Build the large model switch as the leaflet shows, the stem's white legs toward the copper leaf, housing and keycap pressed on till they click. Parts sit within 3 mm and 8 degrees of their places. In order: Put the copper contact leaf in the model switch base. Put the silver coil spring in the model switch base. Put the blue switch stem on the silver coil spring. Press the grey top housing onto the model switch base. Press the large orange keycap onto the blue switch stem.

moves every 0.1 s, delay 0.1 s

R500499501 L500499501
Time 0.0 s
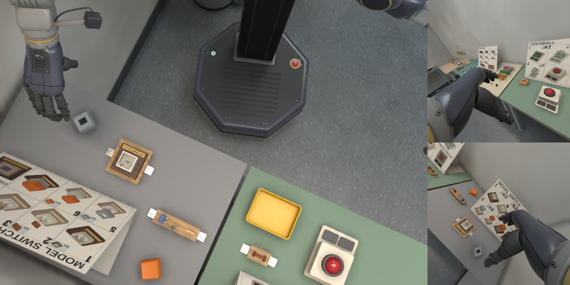C579 R425709318500600500487500401096t515488623i521606624m504606625r487607622l472604602e415708401 L624711275481589458454530583096t515512623i521394624m504394625r487393622l472396602e661730358

B501501495
B502503483
R501500501 B504506468
B506509453
B508511442
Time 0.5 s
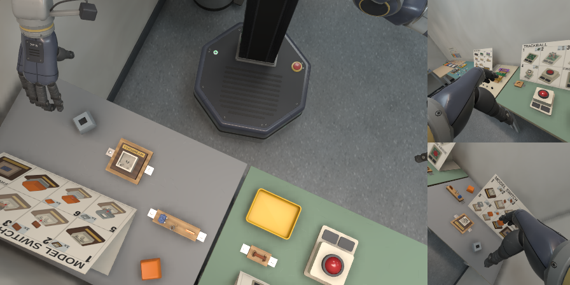C579 R421709325500600500481500402096t515488623i521606624m504606625r487607622l472604602e416708406 L616711268478589459460530586096t515512623i521394624m504394625r487393622l472396602e660730351

B509512435
L501500501 B510513433
B510513434
B509511439
B507509449
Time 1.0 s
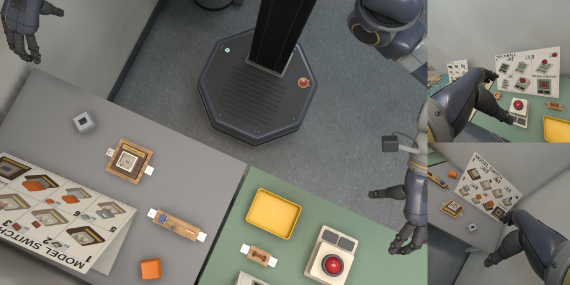C579 R411709351500600500457500410096t515488623i521606624m504606625r487607622l472604602e426708431 L586711248469589466482530594096t515512623i521394624m504394625r487393622l472396602e649730319

B505507462
B503504477
hold
hold
B500500500
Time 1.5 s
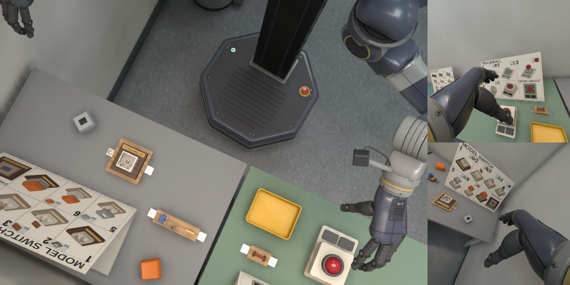C579 R408709363500600500448500415096t515488623i521606624m504606625r487607622l472604602e433708443 L572711243465589469492530595096t515512623i521394624m504394625r487393622l472396602e640730304

Lm500503500
Li498500500m500520498r500513502l500503502
Li496500500m500547483r501546492l502524507
Li495500500m502556459r502562468l506556494
Lm502541454r502551450l507562465
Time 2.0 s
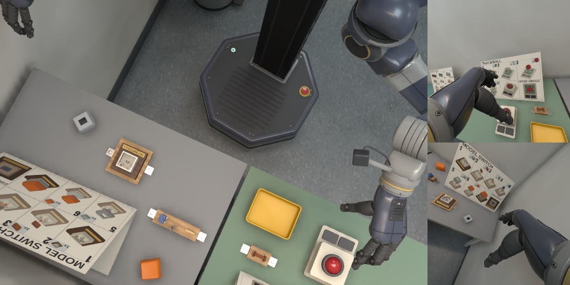C579 R408709363500600500448500415096t515488623i521606624m504606625r487607622l472604602e433708443 L572711243465589469492530595086t515512623i518395624m504428617r488423620l473410608e640730303

Li498500500m502517466r501522456l504540454
Lr501505476l502511463
Lm500501495r501501493l501500487
Lt500499500i499502500r501500495l501499494
L493506501501501501500t500490501i499510501m500500499
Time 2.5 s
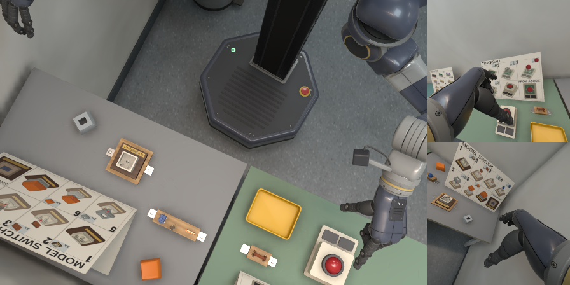C579 R408709363500600500448500415096t515488623i521606624m504606625r487607622l472604602e433708443 L572711243465589469492530595072t515512623i516395624m506457575r490460570l479462562e640730303

L483514500502503503500t500488501i500511501
L473522499503504505500t500485501i500515501
L466529499505505506500t500487500i500514500
L463531499505506506500t500487500i500513500e483521497
L463532499505506506500t500487500i500512500e483520499
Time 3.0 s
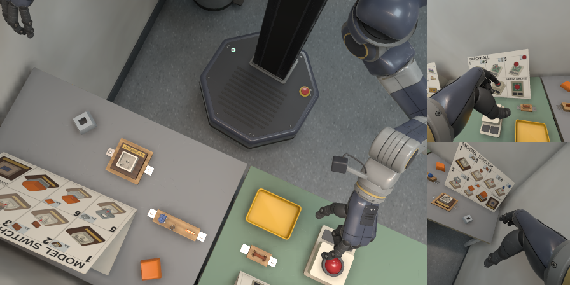C579 R408709363500600500448500415096t515488623i521606624m504606625r487607622l472604602e433708443 L558723242457587478497523597044t515494624i515415625m506457574r490460567l479461559e634737302

L463532499505505507500t500487500i500512500e482521500
L463531499504505507500t500490500i500512500e481521501
L463531499504506507500t500491500i500512500e481520502
L462532499505506507500t500491500i500510500e480519503
L462532499505506507500t500491500i500505500e480517503
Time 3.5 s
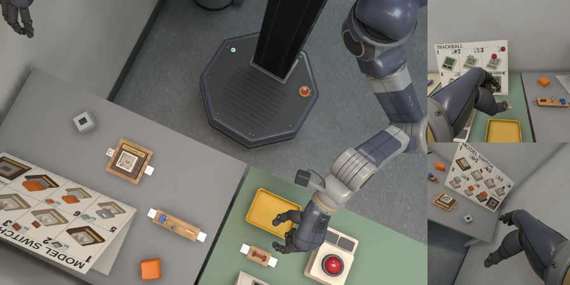C579 R408709363500600500448500415096t515488623i521606624m504606625r487607622l472604602e433708443 L536740242444583491505514599019t515478624i515432625m506457574r490460567l479461559e624748302

L463531499505505507500t500499499i500503499e481515502
L463532499505505506500t501485496i503517495m500500498r500500498l500500499
L463532499504506506500t500497500i500501500m500500501r500500499l500499500
L463532499504506507500t501486496i502512496m500500499r500500499l500500499
L463531499505505507500t499506502i498492503m500500501l500500501
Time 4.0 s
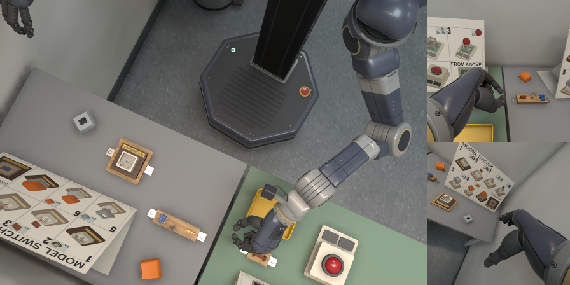C579 R408709363500600500448500415096t515488623i521606624m504606625r487607622l472604602e433708443 L514758242435575506516506599001t516466623i517443624m506457574r490460565l479461559e613756303

L463531498505505507500t500496499i500504499l501500500e481504496
L463532498504505507500t499506503i498492503r500500501l500500501e481502494
L467528498504505506500t500503501i499495501
L474522499503504505500
L485512499502502504500
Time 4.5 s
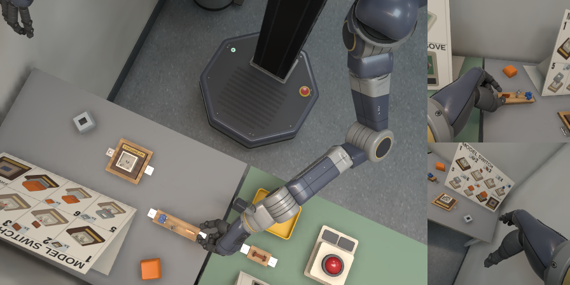C579 R408709363500600500448500415096t515488623i521606624m504606625r487607622l472604602e433708443 L494775241428566520525499597005t515468624i515439625m506456574r490460566l479461560e602759301

L495504500
hold
hold
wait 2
L502499500
hold
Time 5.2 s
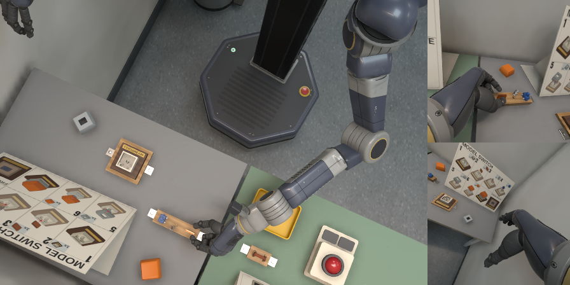C579 R408709363500600500448500415096t515488623i521606624m504606625r487607622l472604602e433708443 L491777241426564521526498596007t515469624i515438625m506456574r490460566l478461560e600759300

hold
L501503499500499500500
L499508498
L495511500
L491511502
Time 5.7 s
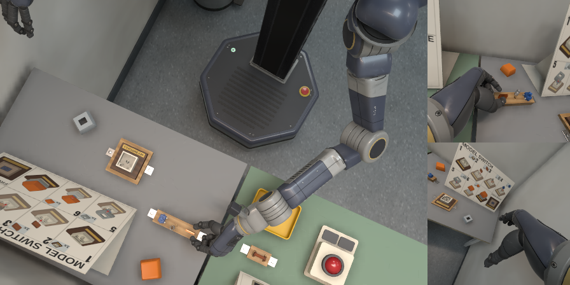C579 R408709363500600500448500415096t515488623i521606624m504606625r487607622l472604602e433708443 L490780241426564520525498597007t515469624i515438625m506456574r490460566l478461560e599759301

L493507503
hold
hold
hold
L501500500t500496500i501505500
hold
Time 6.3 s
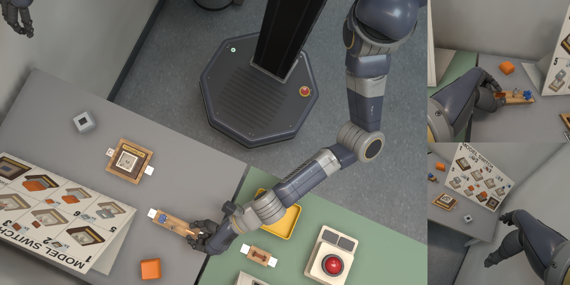C579 R408709363500600500448500415096t515488623i521606624m504606625r487607622l472604602e433708443 L488782241426564520525498597007t515469624i515438625m506456574r490460566l478461560e597760301

Lt500496500i501505500
Lt499496500i500505500
Lt500497500i500505500
Lt500496500i500505500
Lt500496500i501505499
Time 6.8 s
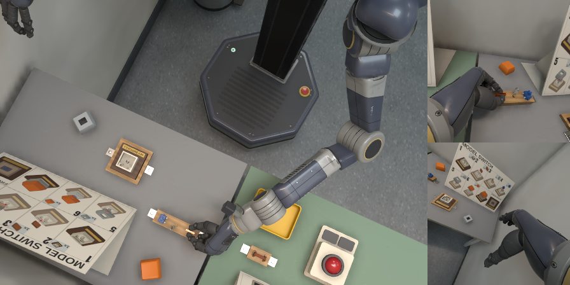C579 R408709363500600500448500415096t515488623i521606624m504606625r487607622l472604602e433708443 L488783241426564520525498597000t515463624i516445626m506457574r490460566l478461560e597760301

Lt500497499i501505498
Lt501489496i502512495m500500498r500500497l500500498
L501498500t502482493i503518492m500500497l501500497
L501489501t502481492i503519492m500500497
L498478503t502481492m500500497r500500497l501499497
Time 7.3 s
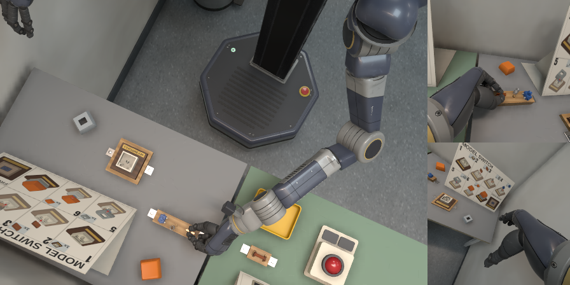C579 R408709363500600500448500415096t515488623i521606624m504606625r487607622l472604602e433708443 L488782241426564521525498597000t515462624i519448625m506456572r490460564l479461558e597760301

L489476511i500519491m500500497e495494494
L479479522t504483493m500500497r500500497l500500498e489497495
L472487529m500500497r500500497l500500498e483501499
L467494533e478504502
L465496535t506483493m500500497r499500497l500499498e475504503
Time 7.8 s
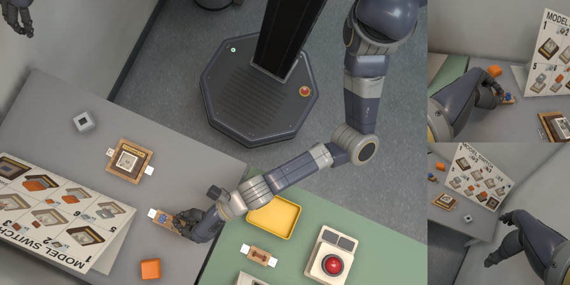C579 R408709363500600500448500415096t515488623i521606624m504606625r487607622l472604602e433708443 L477772251426564520525498597000t513461623i519448626m506456567r491460560l479460554e593759299

L465496535e474503502
L466496535499499500500t507482493m500500497r500499498l500499498e473501502
L466496535e472499503
L466495535e470497503
L466497534m500499499r499499499l500499499e470496503
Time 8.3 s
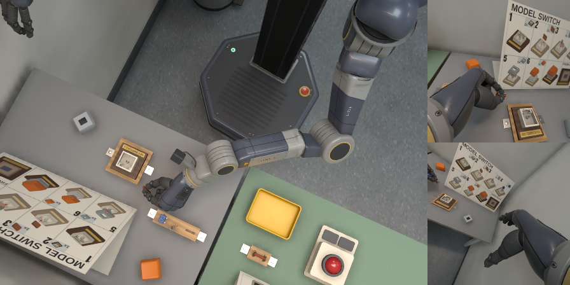C579 R408709363500600500448500415096t515488623i521606624m504606625r487607622l472604602e433708443 L457770271426565519525499597000t514461623i519448626m506456564r490459557l478459552e578760301

L467500533e470496504
L470503530e473496506
L481512520t507482493r500498499
L492519510
L499514504
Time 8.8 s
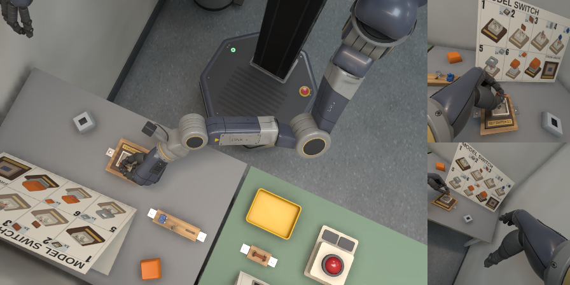C579 R408709363500600500448500415096t515488623i521606624m504606625r487607622l472604602e433708443 L442774285426565519525499597000t515461624i519448626m506455563r490457556l478458551e564758304

hold
hold
L501499500
hold
L501499499503497499500
L501500499506493498500
